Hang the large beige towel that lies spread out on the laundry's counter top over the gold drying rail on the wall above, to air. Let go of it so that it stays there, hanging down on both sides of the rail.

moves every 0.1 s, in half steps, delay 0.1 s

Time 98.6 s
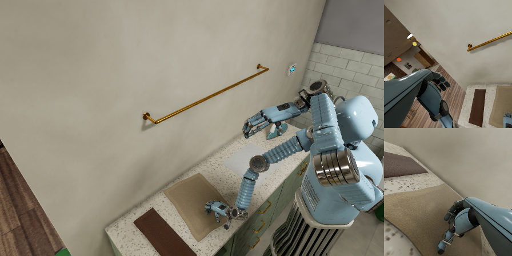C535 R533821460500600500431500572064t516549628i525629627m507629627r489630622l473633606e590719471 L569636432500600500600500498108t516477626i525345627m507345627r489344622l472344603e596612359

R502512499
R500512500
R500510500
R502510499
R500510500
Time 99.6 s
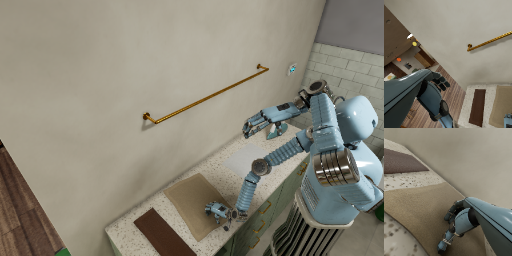C535 R532824460500600500431500572063t516549628i525629627m507629627r489630622l473633606e592722468 L569636432500600500600500498108t516477626i525345627m507345627r489344622l472344603e596612359

Rt500499500
hold
R500502500
hold
R502502499
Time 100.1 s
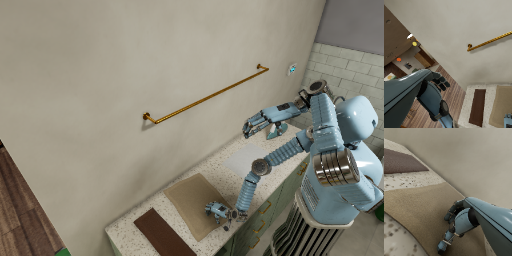C535 R532824460500600500431500572064t516549628i525629627m507629627r489630622l473633606e592722468 L569636432500600500600500498108t516477626i525345627m507345627r489344622l472344603e596612359

hold
hold
Rt500503500i500496500m500496500r500496500l500496500
Rt500505500i500495500m500495500r500495500l500495500
Ri500495500m500495500r500495500l500495500
R500504500t500505500i500495500m500495500r500495500l500495500
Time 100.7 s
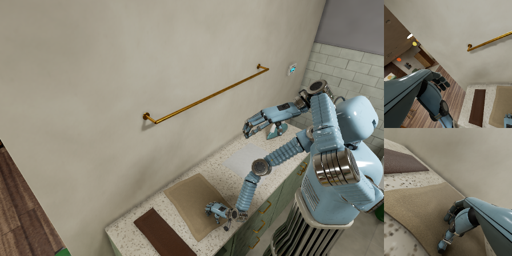C535 R533824460500600500431500572058t516551628i525626627m507626627r489626622l473629606e592722468 L569636432500600500600500498108t516477626i525345627m507345627r489344622l472344603e596612359

Rt500505500i500495500m500495500r500495500l500495500
Rt500505500i500495500m500495500r500495500l500495500
Rt500505500i500495500m500495500r500495500l500495500
Rt500505499i500495500m500495500r500495500l500495500
Ri500495500m500495500r500495500l500495500
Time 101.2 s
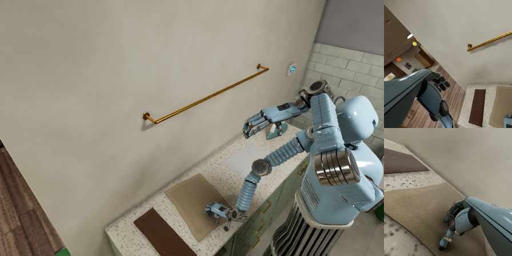C535 R532824460500600500431500572047t516556628i525619627m506619627r489619622l473621606e592722468 L569636432500600500600500498108t516477626i525345627m507345627r489344622l472344603e596612359

Rt500505499i500495500m500495500r500495500l500495500
Rt500505499i500495500m500495500r500495500l500495500
R503504501t500505499i500495500m500495500r500495500l500495500
Rt500505499i500495500m500495500r500495500l500495500
Rt500505501i500495500m500495500r500495500l500495500
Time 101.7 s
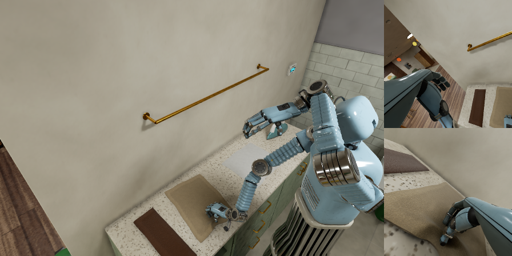C535 R533825460500600500431500572031t516565627i525613627m507613627r489611622l473613606e592722468 L569636432500600500600500498108t516477626i525345627m507345627r489344622l472344603e596612359

R500504500t500505500i500495501m500495500r500495500l500495500
Ri500495501m500495500r500495500l500495500
R502504499t500505500i500495500m500495500r500495500l500495500
Rt500501501i500495500m500495500r500495500l500495500
R502504499i500495500m500495500r500495500l500495500
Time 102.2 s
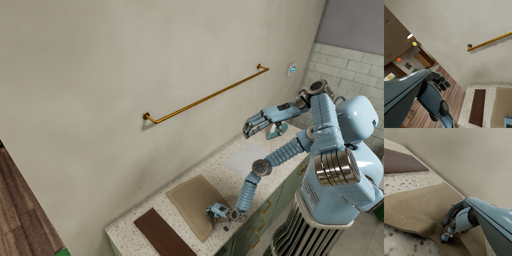C535 R532825460499600500431499572020t516570627i525607627m507607627r489603623l472606606e592722468 L569636432500600500600500498108t516477626i525345627m507345627r489344622l472344603e596612359

Ri500495500m500495500r500495500l500495500
Ri500495500m500495500r500495500l500495500
R500502500i500494500m500495500r500495500l500495500
Ri500494500m500495500r500495500l500495500
Ri500494500m500495500r500495500l500495500
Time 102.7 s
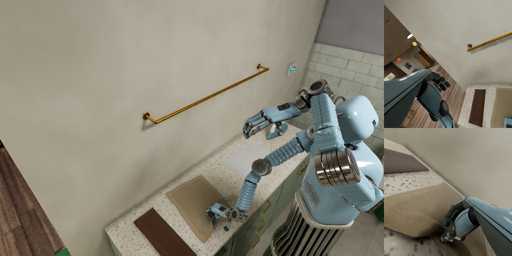C535 R532824460500600500431500572014t515569628i525600628m507600627r489596622l472598606e592722468 L569636432500600500600500498108t516477626i525345627m507345627r489344622l472344603e596612359

R502504499i500494500m500495500r500495500l500496500
Ri500494500m500495500
Ri499493500m500494500
R504506498m500494500
Rt500504500i499497499m500499499
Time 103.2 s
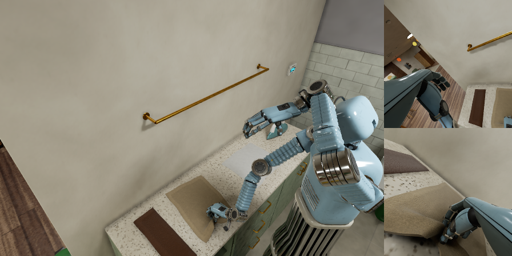C535 R532824460499600500431499572009t516568628i525593628m507595628r489590622l472593606e592722468 L569636432500600500600500498108t516477626i525345627m507345627r489344622l472344603e596612359

Rt501512497i498494497m499497498
R504504498t502518494i497490496m499495498
Rt502521492i497488495m499493498
hold
hold
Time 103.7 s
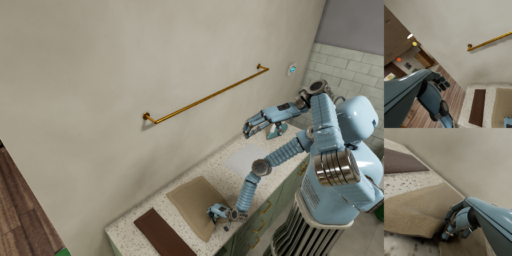C535 R533825460500600500431500572003t516573625i524590627m506594627r489591623l472593606e592722468 L569636431500600500600500498108t516477626i525345627m507345627r489344622l472344603e596612359

Rt501517495
hold
hold
R496482506
R493462512
R486440521
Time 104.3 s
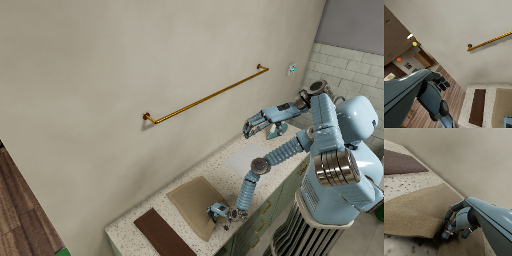C535 R532822461499600500431499572002t516573625i525590627m506594627r489591623l472593606e591721469 L569636431500600500600500498108t516477626i525345627m507345627r489344622l472344603e596612359

R482420527t501516496
R479406530499498498500
R478400533
R477398534
R478398533
